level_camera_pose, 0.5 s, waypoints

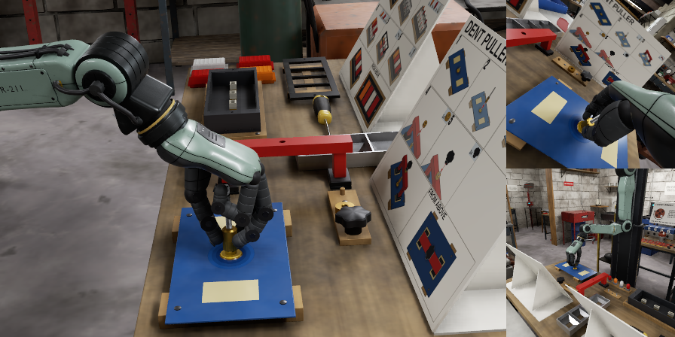R -57 477 908, -1 100 0, 100 1 3, 10, tips 19 41 149, 31 70 150, 8 69 149, -14 51 67. Camera 534, -2 39 92, 100 5 0
R486619477499600500600501503010t500500500i500500500m500500500r500500500

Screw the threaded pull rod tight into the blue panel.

R486619477499600500590501457000t502512497i499494498m499495498
